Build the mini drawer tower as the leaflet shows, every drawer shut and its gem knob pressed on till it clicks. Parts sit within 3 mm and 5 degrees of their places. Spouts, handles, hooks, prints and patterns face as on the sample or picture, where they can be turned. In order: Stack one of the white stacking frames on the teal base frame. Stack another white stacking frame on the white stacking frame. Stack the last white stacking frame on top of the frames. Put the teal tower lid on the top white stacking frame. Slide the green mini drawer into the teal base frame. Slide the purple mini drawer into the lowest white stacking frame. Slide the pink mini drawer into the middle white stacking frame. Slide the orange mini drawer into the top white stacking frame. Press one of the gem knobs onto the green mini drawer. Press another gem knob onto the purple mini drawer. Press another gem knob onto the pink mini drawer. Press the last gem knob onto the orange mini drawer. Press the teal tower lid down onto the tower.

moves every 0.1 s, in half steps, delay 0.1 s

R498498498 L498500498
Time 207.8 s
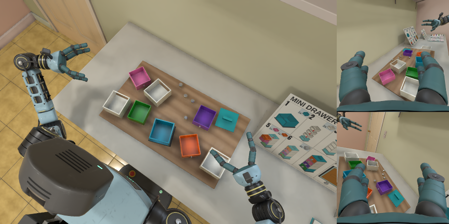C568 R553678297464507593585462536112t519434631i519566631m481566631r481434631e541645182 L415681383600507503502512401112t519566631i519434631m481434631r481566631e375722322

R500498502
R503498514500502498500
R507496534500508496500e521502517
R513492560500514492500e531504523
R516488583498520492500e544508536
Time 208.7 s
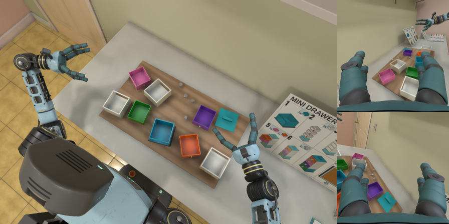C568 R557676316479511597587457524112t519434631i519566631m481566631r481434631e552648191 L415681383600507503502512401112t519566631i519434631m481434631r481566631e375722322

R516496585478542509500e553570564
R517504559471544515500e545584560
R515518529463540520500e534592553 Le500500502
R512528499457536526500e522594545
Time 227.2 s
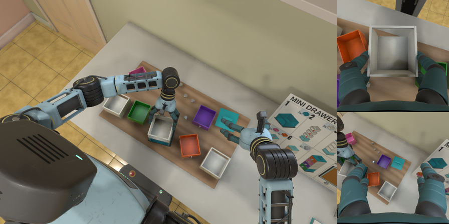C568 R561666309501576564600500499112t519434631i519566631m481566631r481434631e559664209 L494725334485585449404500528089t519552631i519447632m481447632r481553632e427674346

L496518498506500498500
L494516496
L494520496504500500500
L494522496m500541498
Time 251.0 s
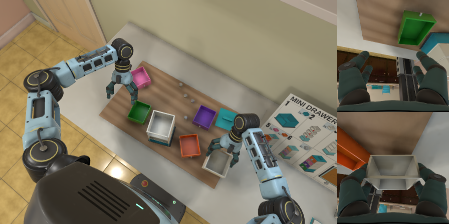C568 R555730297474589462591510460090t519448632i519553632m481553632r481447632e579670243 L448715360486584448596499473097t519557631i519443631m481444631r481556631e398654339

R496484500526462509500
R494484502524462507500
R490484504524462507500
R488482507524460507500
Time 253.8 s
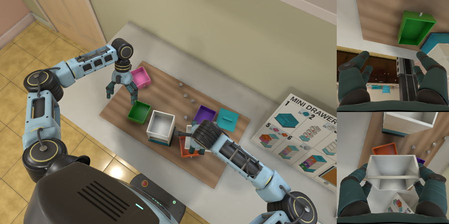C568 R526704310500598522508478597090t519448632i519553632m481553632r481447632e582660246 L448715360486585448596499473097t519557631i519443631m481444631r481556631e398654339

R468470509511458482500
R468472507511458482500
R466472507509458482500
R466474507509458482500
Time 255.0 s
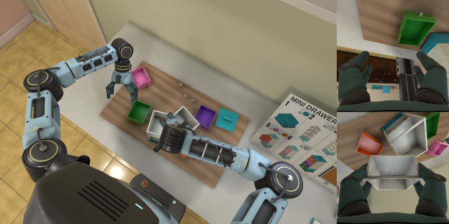C568 R507692317510590542431477568090t519448632i519553632m481553632r481447632e572651265 L448715360486585448596499473097t519557631i519443631m481444631r481556631e398654339

R454498508505460476500
R450502508503460476500
R450504510503460476500
R452508508503462478500
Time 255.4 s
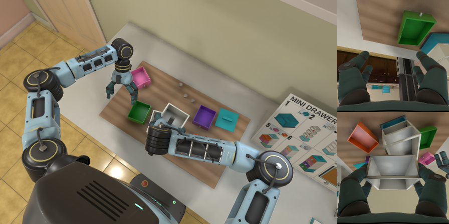C568 R498692319513588546413487548090t519448632i519553632m481553632r481447632e566647271 L448715360486585448596499473097t519557631i519443631m481444631r481556631e398654339

R456508508503466480500
R464508504501472484500
R472506503501480488500
R484504499502488492500
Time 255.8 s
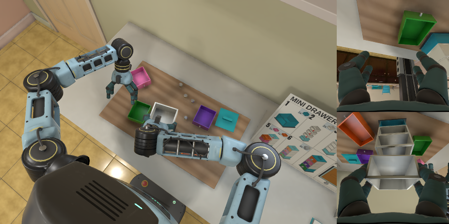C568 R491694321514585550405498530090t519448632i519553632m481553632r481447632e558645276 L448715360486585448596499473097t519557631i519443631m481444631r481556631e398654339

hold
hold
hold
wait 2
R502512498
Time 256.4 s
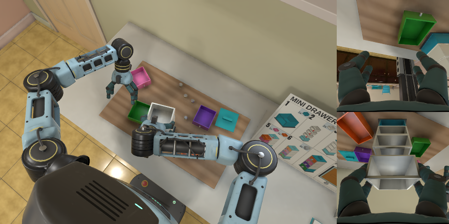C568 R489694321514585551404500527090t519448632i519553632m481553632r481447632e556644278 L448715360486585448596499473097t519557631i519443631m481444631r481556631e399654339

R502528498500500502500
R504534496498500502500
R504530496
R502522496496500502500
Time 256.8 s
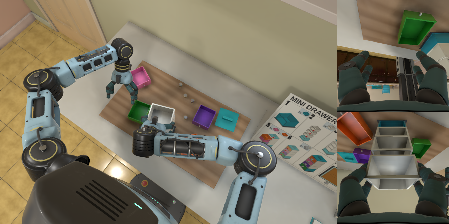C568 R490698321514585551404499527090t519448632i519553632m481553632r481447632e557646277 L448715360486585448596499473097t519557631i519443631m481444631r481556631e398654339

R502518496496500502500
R502516496
R502520498496500500500
R502520498
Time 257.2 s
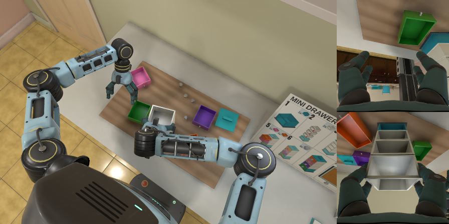C568 R490701321513586550404499527090t518448632i519553632m481553632r481447632e557647277 L448714360486585448596499473097t519557631i519443631m481444631r481556631e399654339

hold
hold
hold
R502510500498500500500
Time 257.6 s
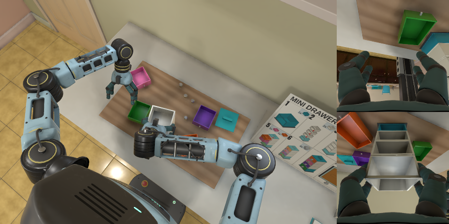C568 R490701321513585550404499527090t518448632i519553632m481553632r481447632e557647277 L448714360486585448596499473097t519557631i519443631m481444631r481556631e399654339

R502504500502500500500t500526500i500458497m500458497r500542497
R502502500t500509501i500486501m500486501r500514501
R502500500500500500500t500499500i500501500m500501500r500499500
Rt500497500i500503500m500503500r500497500
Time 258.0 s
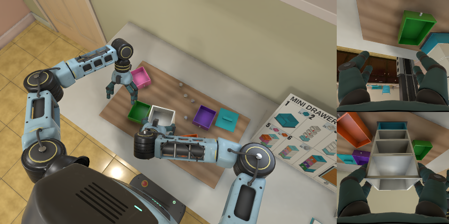C568 R490701321513585552404499527092t518446631i519554632m481554632r481446632e557647277 L448715360486585448596499473097t519557631i519443631m481444631r481556631e399654339

R500498498t500496501i500504501m500504501r500496501
R500484494t500490500i500509500m500510500r500490500
R500470490t500489499i500510499
R504460490502504504500t500493499i500506499m500506499r500494499 L500498496
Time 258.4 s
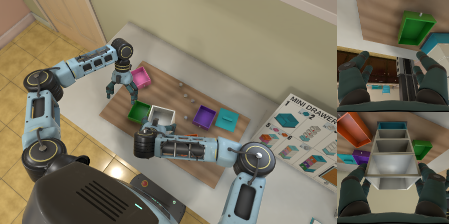C568 R490700321513585551404499527108t518438632i519562632m481561632r481439632e557647277 L448715360486585448596499473097t519557631i519443631m481444631r481556631e399654339

R508458492502508510500t500499500i500501500
R516460497505516518500i500499500e529492485
R522462503507520524500e537496478
R528468507509526530500
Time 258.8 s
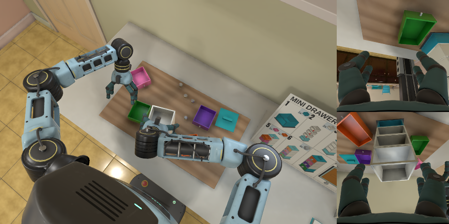C568 R491692320510585552406492532112t518434631i519565631m481565632r481435632e559645276 L448714360486585448596499473097t519557631i519443631m481444631r481556631e398654339

R532472509509528534500
R534478511509530534500
R537482512509532534500t500506500i500494500m500495500r500505500
R539488512507532534500t500512500i500488500m500489500r500511500
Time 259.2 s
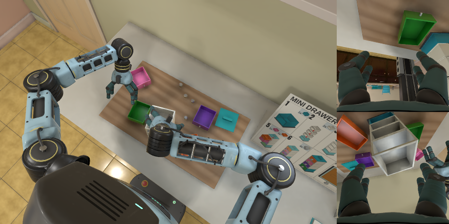C568 R497688322503583555416472547112t518435631i519565631m481565632r481435632e567647270 L448714360486585448596499473097t519557631i519443631m481444631r481556631e398654339

R541492514507532534500t500511500i500488500r500511500
R543498514507534532500t500511499i500489499m500490499r500510499
R543504514507534530500t500511499i500489499m500490499r500510499
R545508512507536530500t500511500i500489500m500490500r500510500
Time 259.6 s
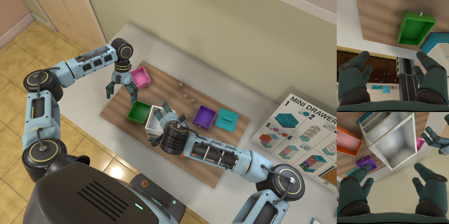C568 R503687326498581559435454561085t518450631i519551631m481552632r481448631e573651263 L448714360486585448596499473097t519557631i519443631m481444631r481556631e398654339

R545512512505536530500t500505500i500489500m500489500r500511500
R547516512505536530500t500506500i500494500m500490500r500505500
R547520512505536528500t500505500i500496500m500496500r500504500
R549522512505538528500t500501500i500499500m500500499r500500499
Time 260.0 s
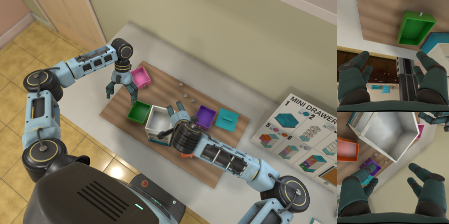C568 R511689329496579561459443571065t518459631i519540631m481541631r481458631e578656256 L448714360486585448596499473097t519557631i519443631m481444631r481556631e398654339

R549524512505538528500t500506499i500488499m500490499r500512499
R547526512505538528500t500501500i500499500m500498500r500503500e512520463
R547526512505538526500t500507500i500491500m500491500r500509500
R547526512507538526500t500499500i500504500m500502500r500498500
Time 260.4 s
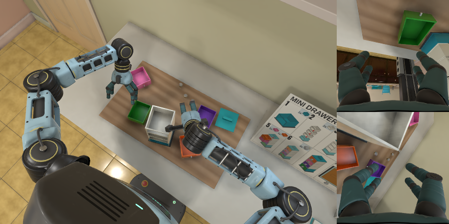C568 R520693331497577564487436576056t518463631i519535631m481536631r481464631e580661249 L448714360486585448596499473097t519557631i519443631m481444631r481556631e398654339

R546528510507538528500t500498500
R546528510505538528500i500505500m500504500
R544528510505538528500
R544528510505538528500
